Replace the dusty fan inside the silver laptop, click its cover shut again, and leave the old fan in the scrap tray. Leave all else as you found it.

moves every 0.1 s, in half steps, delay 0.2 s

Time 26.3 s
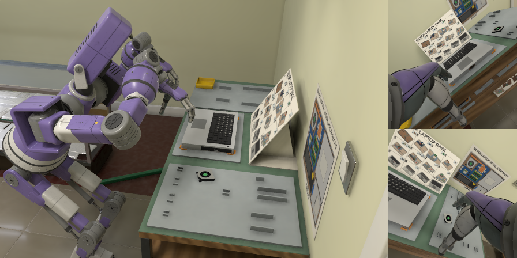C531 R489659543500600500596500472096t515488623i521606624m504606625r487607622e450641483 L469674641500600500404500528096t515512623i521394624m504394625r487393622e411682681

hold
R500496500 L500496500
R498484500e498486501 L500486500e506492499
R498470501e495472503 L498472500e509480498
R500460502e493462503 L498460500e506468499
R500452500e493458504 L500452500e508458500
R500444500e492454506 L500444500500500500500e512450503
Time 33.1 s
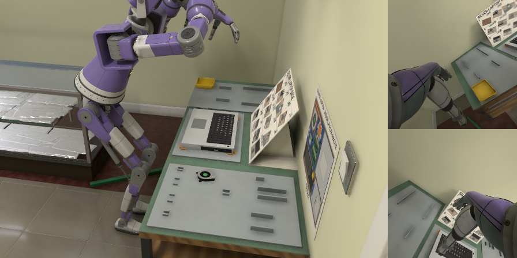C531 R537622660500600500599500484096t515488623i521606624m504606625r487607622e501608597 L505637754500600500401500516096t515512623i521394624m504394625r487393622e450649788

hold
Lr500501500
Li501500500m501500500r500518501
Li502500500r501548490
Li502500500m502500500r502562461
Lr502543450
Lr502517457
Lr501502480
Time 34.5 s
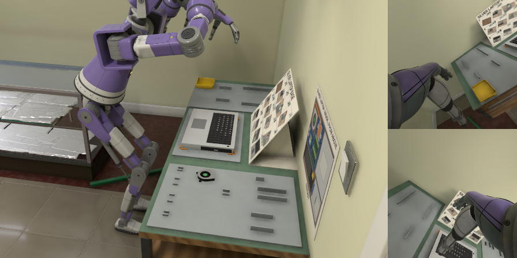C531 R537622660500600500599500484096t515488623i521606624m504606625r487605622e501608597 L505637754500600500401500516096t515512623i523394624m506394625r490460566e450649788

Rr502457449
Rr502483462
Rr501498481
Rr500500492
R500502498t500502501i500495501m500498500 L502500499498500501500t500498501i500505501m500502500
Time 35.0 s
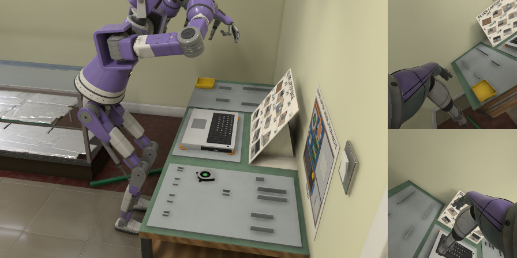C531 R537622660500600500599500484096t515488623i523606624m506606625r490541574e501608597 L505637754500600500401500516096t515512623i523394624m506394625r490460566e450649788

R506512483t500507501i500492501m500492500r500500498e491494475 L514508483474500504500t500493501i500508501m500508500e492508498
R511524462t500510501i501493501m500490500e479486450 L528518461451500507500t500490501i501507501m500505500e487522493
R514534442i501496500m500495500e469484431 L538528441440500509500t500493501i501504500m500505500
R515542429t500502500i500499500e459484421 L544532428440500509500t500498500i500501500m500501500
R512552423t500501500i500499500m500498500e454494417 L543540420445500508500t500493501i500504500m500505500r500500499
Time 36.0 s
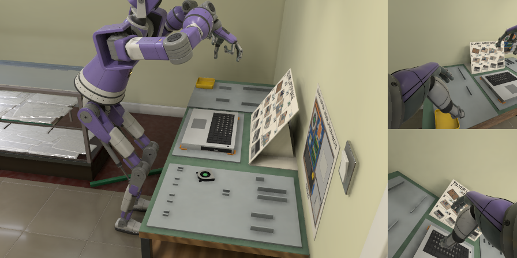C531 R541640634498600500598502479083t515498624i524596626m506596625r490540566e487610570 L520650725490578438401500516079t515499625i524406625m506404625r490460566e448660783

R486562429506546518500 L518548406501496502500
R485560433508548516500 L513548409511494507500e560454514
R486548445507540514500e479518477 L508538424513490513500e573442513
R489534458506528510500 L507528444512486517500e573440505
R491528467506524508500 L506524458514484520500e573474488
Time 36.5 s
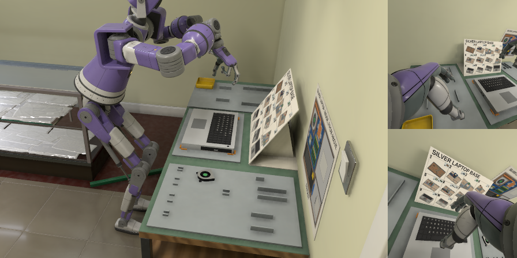C531 R537656616486598510581518445083t515498624i524596626m506596625r490540566e481618563 L525663700487577438401495514082t515502624i524405626m506404625r490460567e460652785

R490530471506522508500 L507522463514484520500e574520464
R489536460508528508500 L508528448516478528500
R484546445512538511500 L513538427523468540500
R481558432514546511500 L515544411528460546500e636548359
R480562428516550512500 L515546403528452546500e625508363
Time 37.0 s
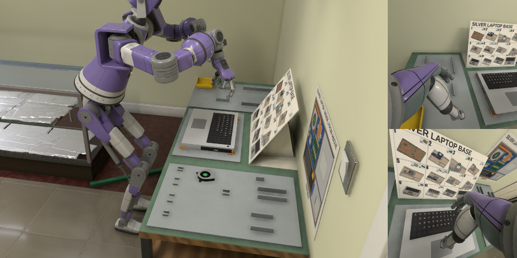C531 R534665606482596521563528428083t515498624i524596626m506596625r490540566e475623558 L526670687479581445405471494082t515502624i524405626m506404625r490460567e485657770

R479558425518550510500 L512546404527446541500e603480374
R479554425519548507500 L513542409525444535500e581468383
R478554421519550505500 L514542405519440531500e565466388
R478554421519550505500 L516542405512436526500e549468398
R479550421520548503500 L515540409506434520500e536468410
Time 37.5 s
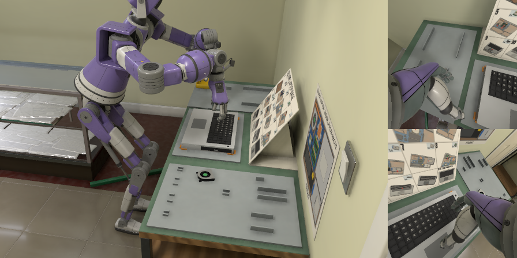C531 R529679590487590542527544414083t515498624i524596626m506596625r490540566e464628551 L529681665470582452432446450082t515502624i524405626m506404625r490460567e508656743

R482540428516542500500 L516534415499436514500e523476421
R484532439513534499500 L515528428496446507500e508496432
R488522454509522498500 L511520445497462503500e500508447
R493514468504514499500 L507512463498476501500
R497508485 L504506484
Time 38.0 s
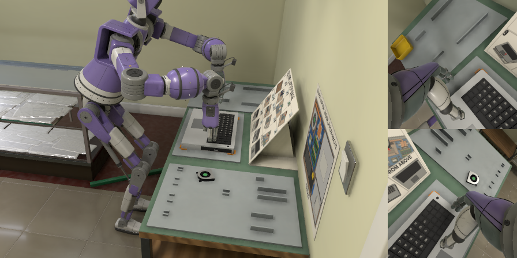C531 R524691569507581559490559420083t515498624i524596626m506596625r490540566e449631545 L534691640487580442482441422082t515502624i524405626m506404625r490460567e516650716

hold
L500500500
hold
R500504502 L499506498
R500516502 L499518496498500500500
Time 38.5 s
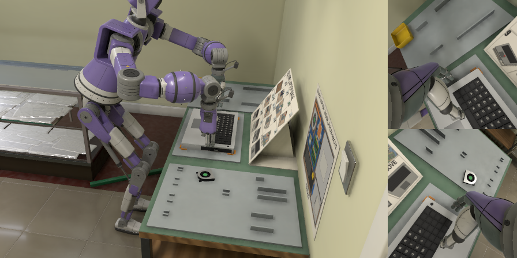C531 R524693566509580559487560421083t515498624i524596626m506596625r490540566e448631545 L535693636490580441488440421082t515502624i524405626m506404625r490460567e516651714

R499526506 L500526492
R500526510 L498526489
R503520515 L497520485
R504508519 L497508479
R505502524 L495502476
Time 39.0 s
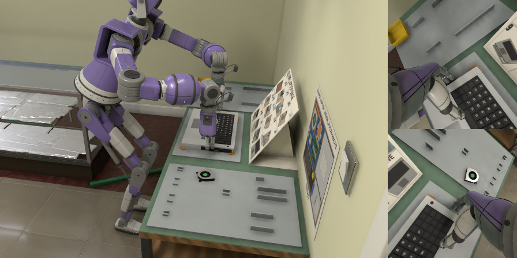C531 R524697568509580559487560421083t515498624i524596626m506596625r490540566e449633545 L535698634491580440488439421082t515502624i524405626m506404625r490460567e515653712

R504500526 L496500474m500501500
R505502524i499495500 L496500474m500504501
R504502519i499492501m500492501 Li500507501m500507501
R502502517506498499500i499489502m500489501 L496502483i500511502m501511502
R503500515i499487503m500487502 L495500485i500513502m501513502
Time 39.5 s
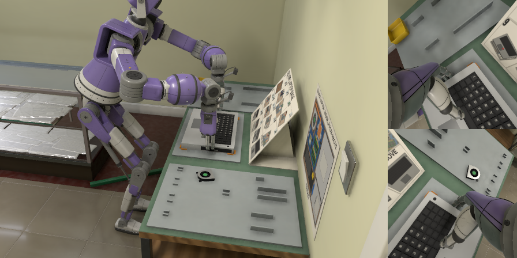C531 R525698571510581557487558420091t515498624i524604623m506604624r490540566e451634546 L534698631491581442488442420091t515502624i524396623m506396624r490460567e515653708

Ri499486503m500485502 Li500514503m501514502
R503498515t500499500i499484503m500484502 L495498485i499515503m500516502
R503496515i499483503m500482501 L495496485i499516503m500517502
R503496515i499482503m500481501 L495494485i499518503m500518502
R503494513i499481503m499480501 L497492487i499519503m500519501
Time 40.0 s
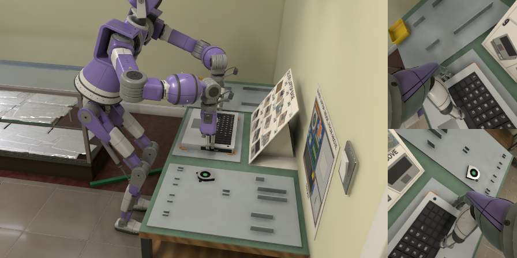C531 R524697571509581557487558420091t515498624i524603624m507603624r490540566e450634546 L534698631491582443488442419090t515502624i524398624m507397624r490460567e515653708

R504490511i499480503m499479501 L496490489i499519503m500520501
R502488509i498480502m499479500 L496486493i499520503m500520501
R501488506i499480502m500480500 L497486495i499519502m499520500
R503490507 L497488495i499518502
R504494509 Li499516501
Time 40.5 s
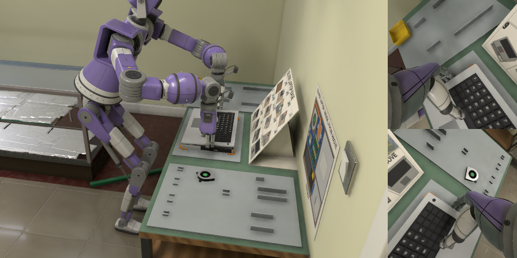C531 R524695569509581558487558420083t515497624i524595625m506595625r490540566e449633545 L535696633491581442488442420083t515502624i524404626m507404626r490460567e515652710

hold
Ri499488501m500488499 Li499513501
Ri499489501m500489499 Li499512501m500512500
R506494528 L499492498i499511501m500511500
R510482552i499490501m500490500 L503478521i499510500
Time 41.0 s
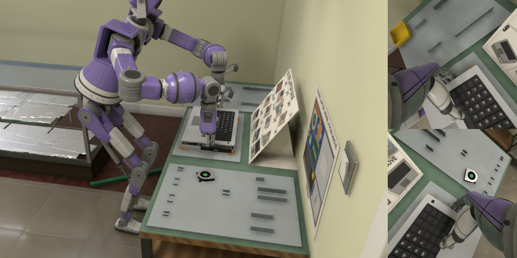C531 R524695569509581558487559420080t515497624i524593626m506592626r490540566e449633545 L535695633491581442488441420080t515503624i524407626m506407626r490460567e515652711

R518474580m500491500 L510472552m500510499e505488557
R525480604i499490501 L517478576i499510500e501488576
R532488618i499491500m500491499 L522486591i500509501m500509500e494492589
R533494623 L527492597i500509501m500509500
R533498623506498501500m499491500 L527496597i500508501m500508500
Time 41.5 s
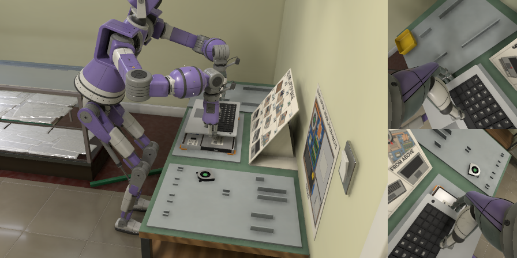C531 R529690586510581558487559420082t515497624i524594626m506594625r490540566e458634549 L539691651491581442488441420081t515503624i523406625m506406625r490460567e515650727

R533498623i499491501m499492500 L527498597
R533498621i499492501 L527498597498502501500
R533498623m500492500e572508560 L526498599i499508501m500509500
R531498620e571506566 L527498597m500508500
R531498620504498499500e569508574 L526498599496500501500
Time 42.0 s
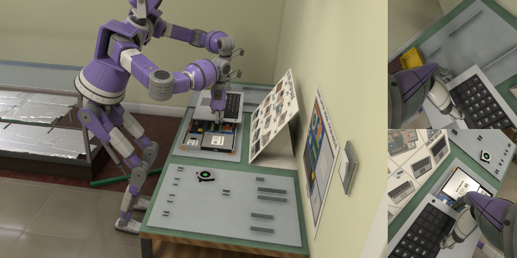C531 R536690613508581558486559420083t515497624i523595625m506595625r490540566e474638559 L546690677491581442488441420082t515503624i524405625m506405625r490460567e510648745

R531500620i500492501m501492500e566510579 L528498599
R531498620e560506584 L529498597
R534500619e555504589 L529500597i500508501m500508500
R538498620e553498599 L534498598
R543502615 L542502592
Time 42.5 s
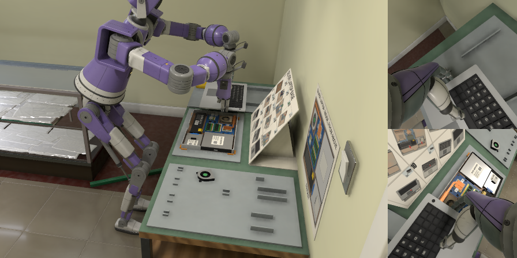C531 R544691641508581558486559420084t515497624i524595625m507596625r490540566e491639577 L554690705491581442489441420083t515503624i523405625m506405625r490460567e501644762

R552504611m500492501 L551506588
R555514597i499492502 L554514574i499508501
R551528582 L550528559m500507500
R536536558 L537536535
R520534538i499491501 L519536515
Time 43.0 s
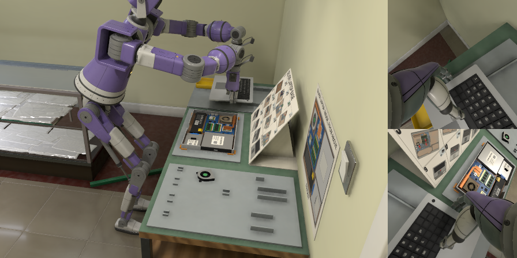C531 R558694668508581558486559420085t515497624i524597626m507597626r490540566e503639610 L568694732490580441489441420083t515503624i524405625m506405625r490460567e498641766

R508522518 L507524497i500507501e505502495
R501510513
hold
Rm500492499
Ri500492500
